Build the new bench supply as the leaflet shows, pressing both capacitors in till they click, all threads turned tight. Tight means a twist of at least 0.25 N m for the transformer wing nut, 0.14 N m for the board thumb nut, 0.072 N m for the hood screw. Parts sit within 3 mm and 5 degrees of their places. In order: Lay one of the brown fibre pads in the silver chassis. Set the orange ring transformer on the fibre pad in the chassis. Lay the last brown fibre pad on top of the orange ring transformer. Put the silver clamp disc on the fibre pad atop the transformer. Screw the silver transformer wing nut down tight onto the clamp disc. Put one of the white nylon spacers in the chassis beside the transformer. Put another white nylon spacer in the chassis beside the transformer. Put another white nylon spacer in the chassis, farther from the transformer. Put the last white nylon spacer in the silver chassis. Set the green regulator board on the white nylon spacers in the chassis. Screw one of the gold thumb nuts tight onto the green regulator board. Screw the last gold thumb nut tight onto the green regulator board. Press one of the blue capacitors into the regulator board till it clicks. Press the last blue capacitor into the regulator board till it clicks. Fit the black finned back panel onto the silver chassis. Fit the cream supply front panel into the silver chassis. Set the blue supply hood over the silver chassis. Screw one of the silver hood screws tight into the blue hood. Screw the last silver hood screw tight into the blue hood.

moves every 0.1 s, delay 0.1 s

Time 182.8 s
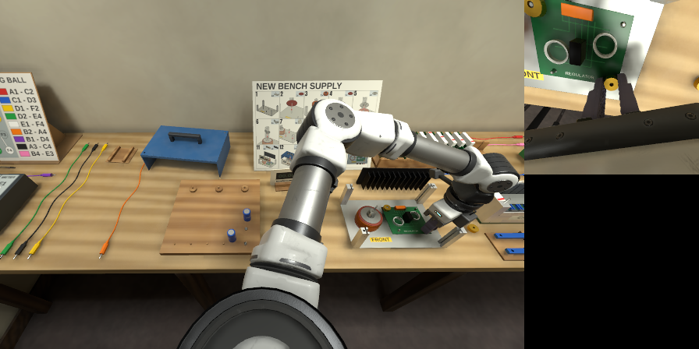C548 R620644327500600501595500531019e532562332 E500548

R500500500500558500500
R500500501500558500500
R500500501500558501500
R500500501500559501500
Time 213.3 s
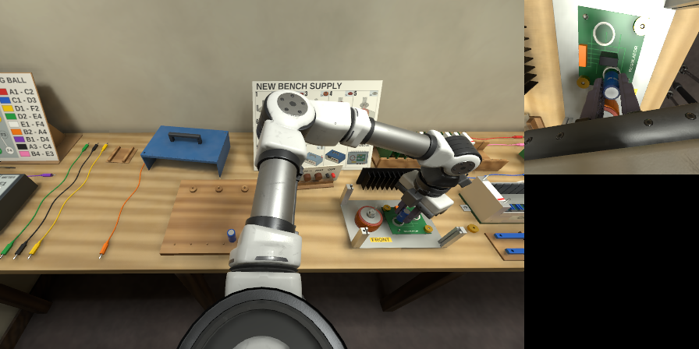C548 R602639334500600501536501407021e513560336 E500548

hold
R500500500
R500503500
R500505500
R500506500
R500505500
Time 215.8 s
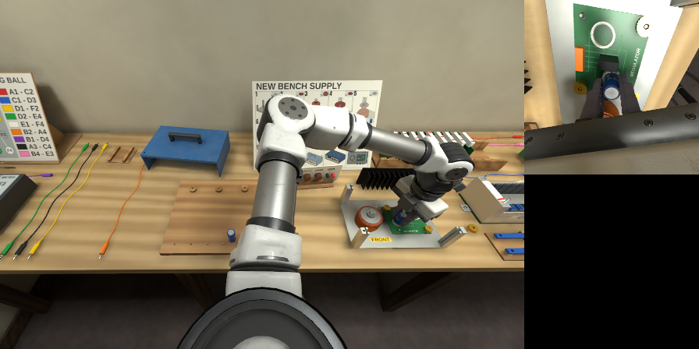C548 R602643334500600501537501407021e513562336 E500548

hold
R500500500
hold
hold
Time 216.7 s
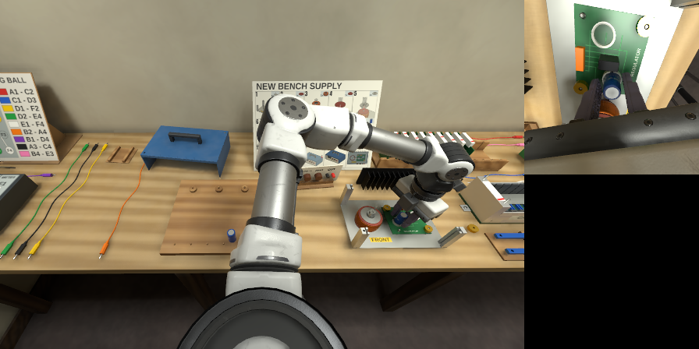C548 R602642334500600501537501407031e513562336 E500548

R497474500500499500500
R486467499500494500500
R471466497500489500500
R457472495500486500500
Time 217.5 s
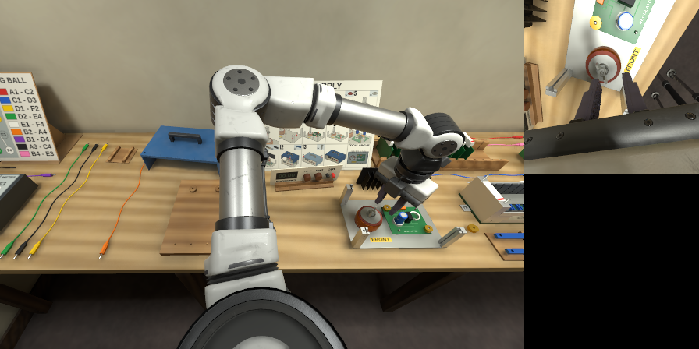C548 R580624332500600501557501418031e491548332 E500548

R441499494499485500500e441503483
R441501494500485500500
R442502494500485501500
R442503494500486501500
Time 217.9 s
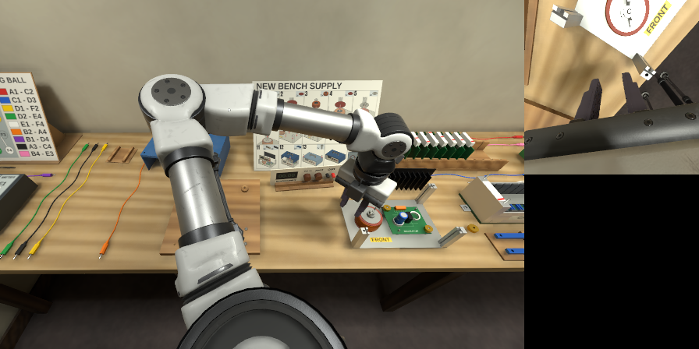C548 R557623330500600501572501431031e467549325 E500548

R442504494499486501500
R442505494499486500500
R442505494500485500500
R442505494500485500500
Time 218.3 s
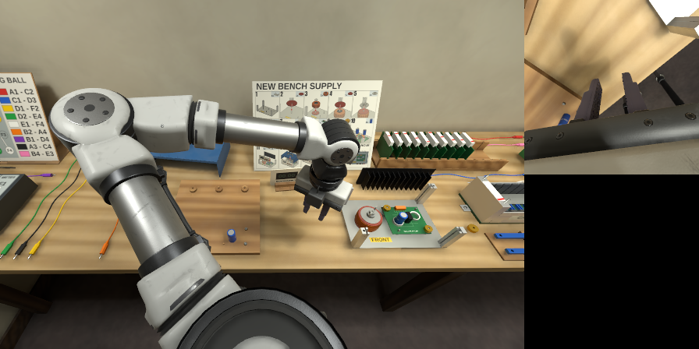C548 R533624327500600500585501447031e445548311 E500548

R442506494500485501500
R443507494499486501500
R443507494500486501500
R443507494500486500500
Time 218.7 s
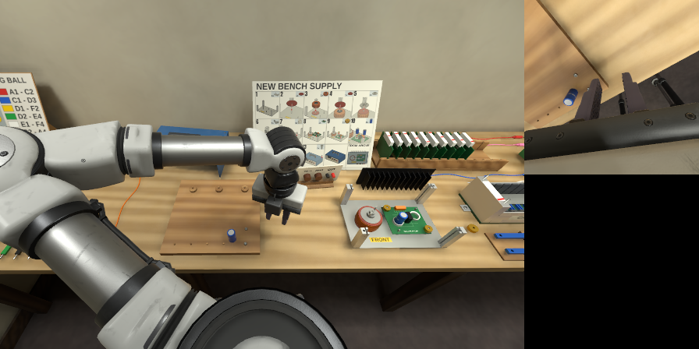C548 R510627325499600500594501466031e428548290 E500548

R444508494500485500500
R452509495500485500500e484506452
R463509497500486501500e490508467
R479509498e495505483
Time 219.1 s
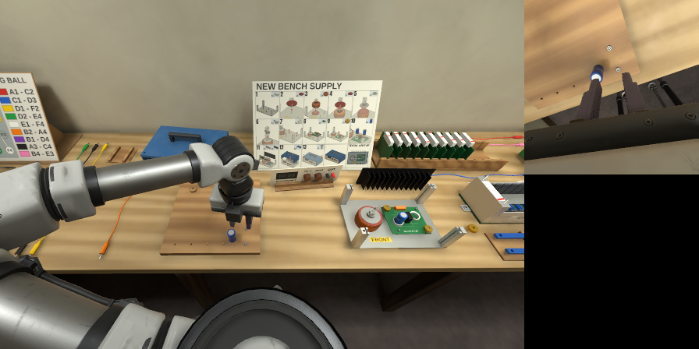C548 R488630323500600500599500486031e419550267 E500548

R492508499500497501500
hold
hold
hold
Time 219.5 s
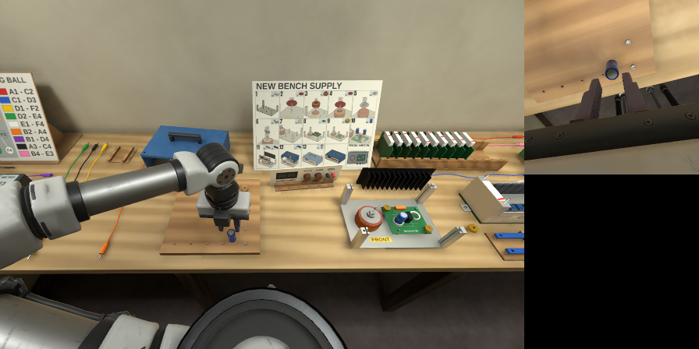C548 R482633322499600500600501493031e417551263 E500548

R501506501
R501513501
R501521501
R500525500
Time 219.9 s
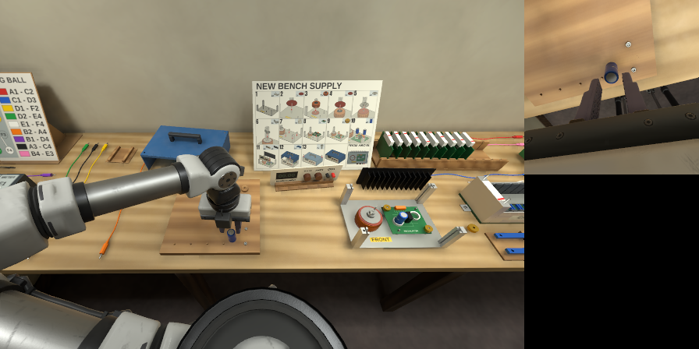C548 R483636322499600500600501493031e417552264 E500548

R500523500
R500518500
R500510500
R500504500
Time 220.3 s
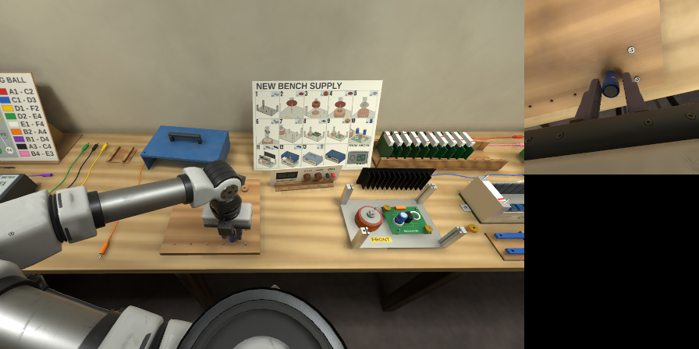C548 R483645322499600500600501493031e417557267 E500548

hold
R500500500499500500469
hold
hold
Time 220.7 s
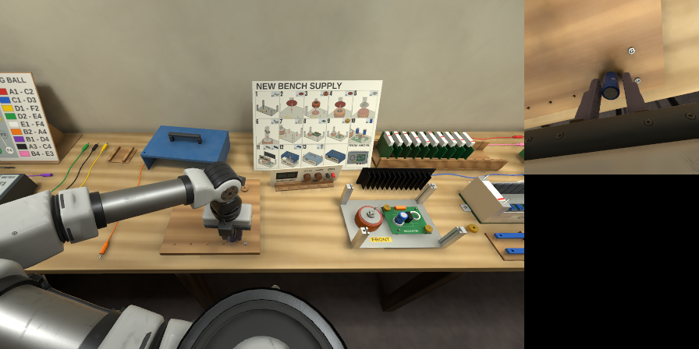C548 R483645322499600499600501493029e417558268 E500548

hold
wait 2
R500495500
R502490500501499500500
R514485502501494500500
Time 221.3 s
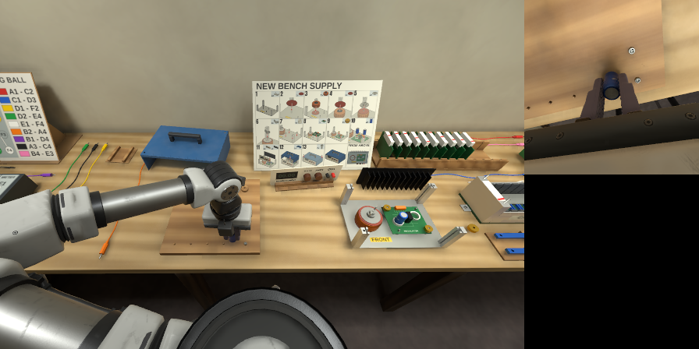C548 R483644322499600499600501493021e417557268 E500548

R528483504500489500500
R543483506499487500500
R551484506500486500500
R555486506500486499500
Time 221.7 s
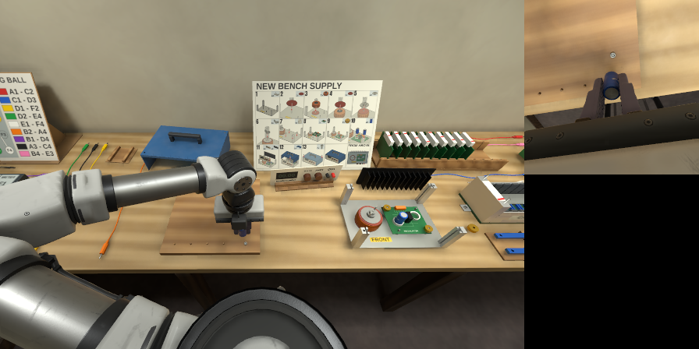C548 R492638324499600500600501505021e420554276 E500548

R555487507500486499500
R555488507500486499500
R556488508500486500500
R556489507500486500500e541495547
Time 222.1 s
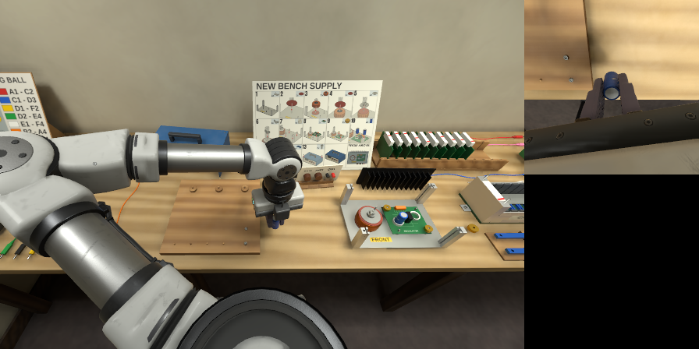C548 R515633326499600500597501525021e432551297 E500548

R556489507500485500500e545497544
R556490507500485499500
R556490507500486499500
R556491507501486500500
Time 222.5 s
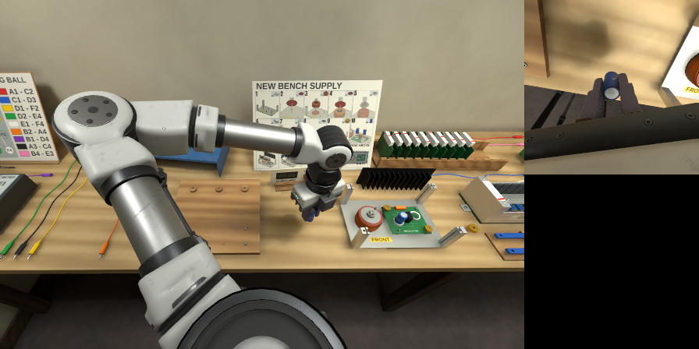C548 R537628329499600500590501544021e450549315 E500548

R556492507501486500500
R556493507500486500500
R556494508500486499500
R556495507500486499500
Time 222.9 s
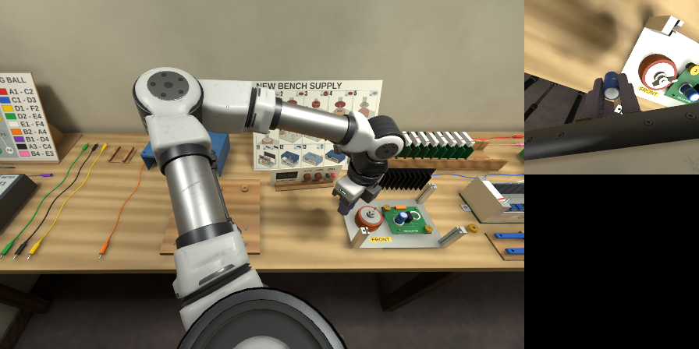C548 R560625332499600500580501561021e472546327 E500548

R556496507501486499500
R556498507500486500500e554506511
R556500508500486500500
R556504507500486500500
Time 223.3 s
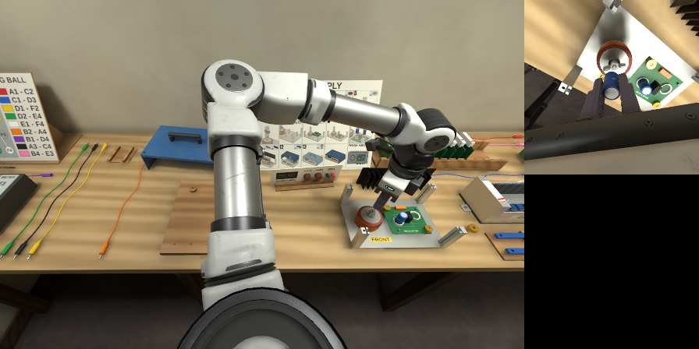C548 R583623335499600500566500575021e494547332 E500548

R556508507501486500500
R554515507501486499500
R548522507501486499500
R534528505501486499500
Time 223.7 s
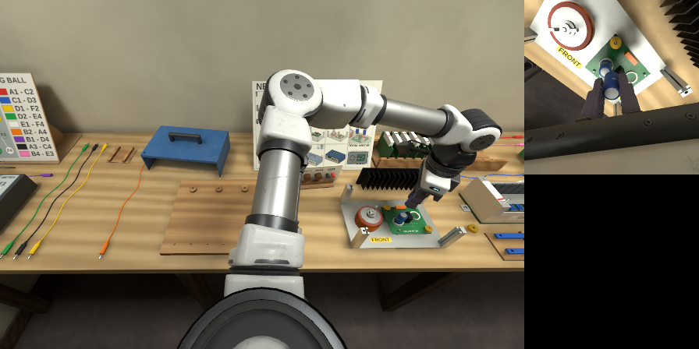C548 R608627338499600500548500588021e521553333 E500548

R521529503500487500500
R509523502500491500500
R502515501
hold
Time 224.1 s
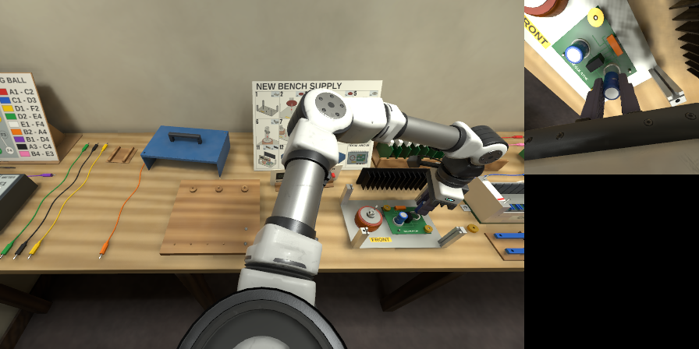C548 R616637338499600500534500594021e528558332 E500548

hold
hold
hold
R500501500
R499504500
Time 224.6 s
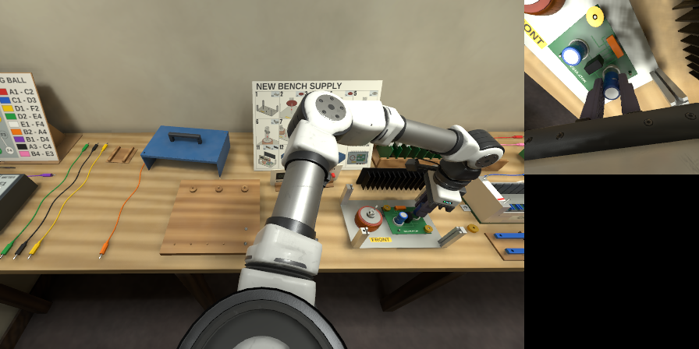C548 R616638339499600501534500594021e527559332 E500548

R499506500
R499506500
R500506500
R500506500
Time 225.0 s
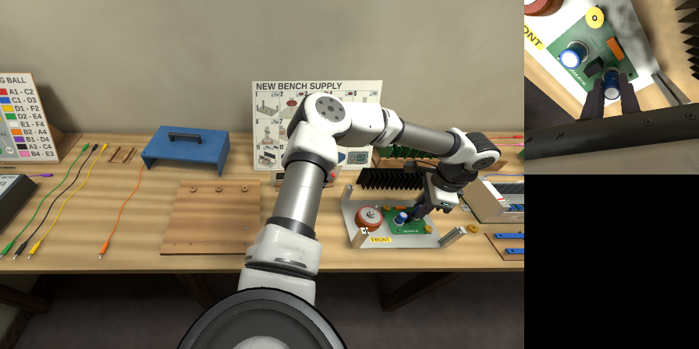C548 R615640339499600500534500594021e527560333 E500548

R500505500
R500506500
R500507501
R500509501500500500500
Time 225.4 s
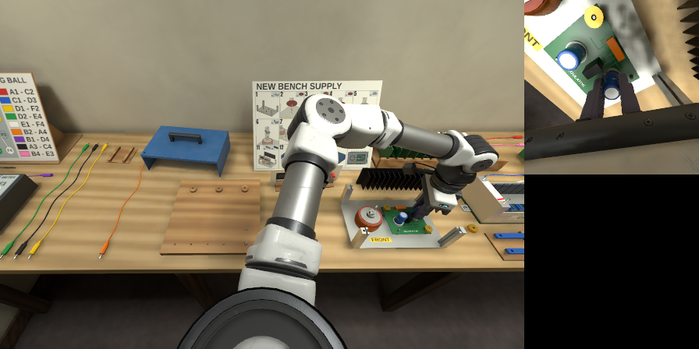C548 R616642339500600501534500594021e528561333 E500548

R500510500
R500511500
R500510500
hold
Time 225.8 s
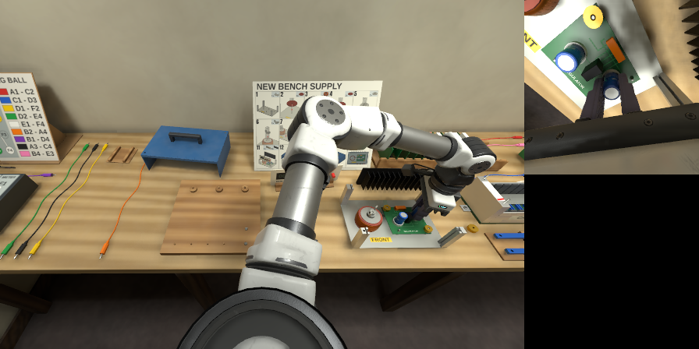C548 R616643339500600501534499594021e528561333 E500548

hold
R500506500
R500502500
R500500500
R500499500
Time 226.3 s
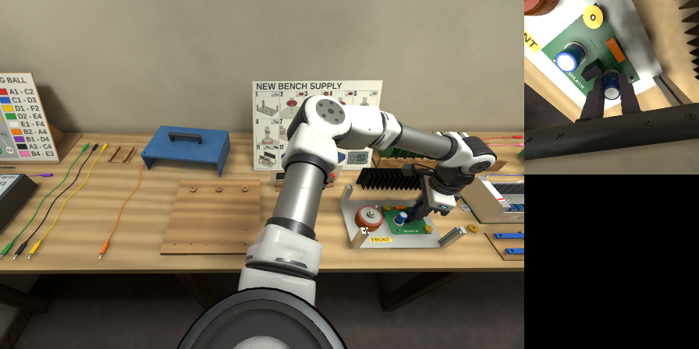C548 R616643339500600501534499594021e528561333 E500548

hold
hold
hold
R500499500500500500510
R500500500
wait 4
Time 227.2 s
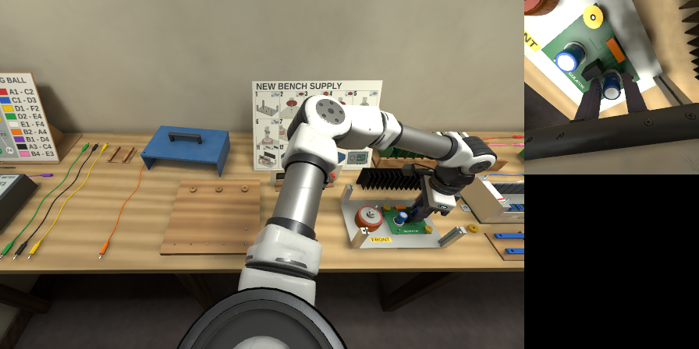C548 R616643339500600501534499594031e528561333 E500548

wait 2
R500494500
R500487500
R500479500
R500475503
